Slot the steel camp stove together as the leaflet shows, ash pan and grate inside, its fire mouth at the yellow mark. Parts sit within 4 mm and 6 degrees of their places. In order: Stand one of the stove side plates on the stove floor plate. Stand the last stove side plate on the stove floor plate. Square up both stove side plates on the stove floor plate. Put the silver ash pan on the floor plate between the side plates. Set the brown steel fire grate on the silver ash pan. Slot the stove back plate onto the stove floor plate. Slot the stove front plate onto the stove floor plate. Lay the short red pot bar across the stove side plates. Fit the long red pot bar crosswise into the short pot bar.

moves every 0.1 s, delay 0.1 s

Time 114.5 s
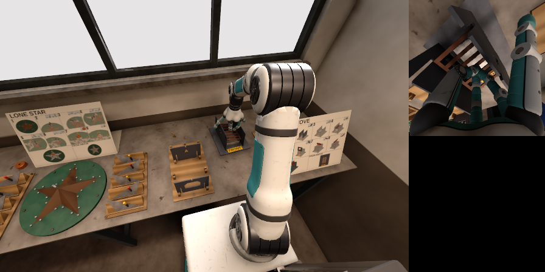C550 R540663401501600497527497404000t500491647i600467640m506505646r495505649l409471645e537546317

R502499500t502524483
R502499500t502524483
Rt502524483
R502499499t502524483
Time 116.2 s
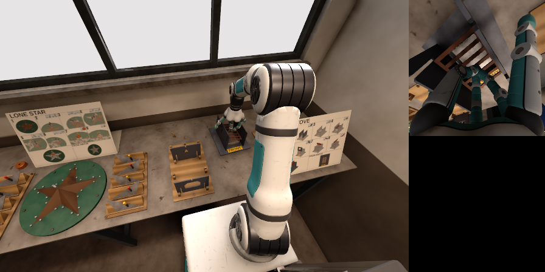C550 R540664401501600497527497404000t500491647i600467640m506505646r495505649l409471645e538546317

R501501499t502524483
R500502499t502524483
R499501499t502524483
R498501499t502524483
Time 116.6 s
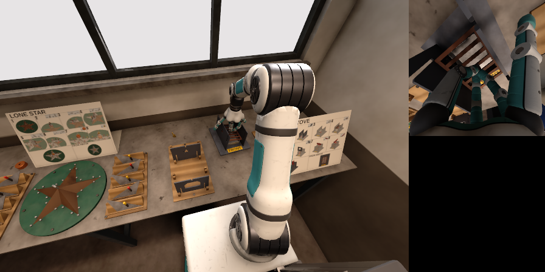C550 R540665401501600497527497404000t500491647i600467640m506505646r495505649l409471645e538546317

R498502498t502524483
R498502498t502524483
R499501499500499501500t502524483
R499501499t502524483
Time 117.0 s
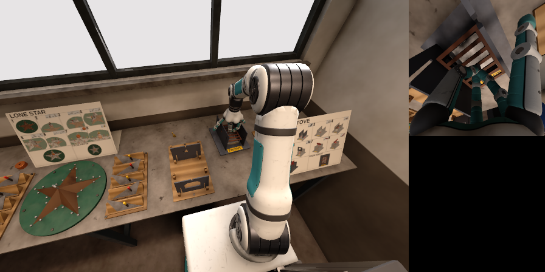C550 R539666401501600497528497404000t500491647i600467640m505505646r495504649l409471645e537547318

R499502499t502524483
R499502498t502524483
R499501499t502524483
R500500499t502524483
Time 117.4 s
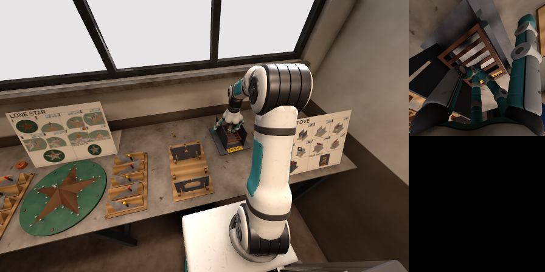C550 R539667401501600497528497404000t500491647i600467640m505505646r495504649l409471645e537547318

R500500499t502524483
Rt502524483
Rt502524483r516472475
Rt502524483
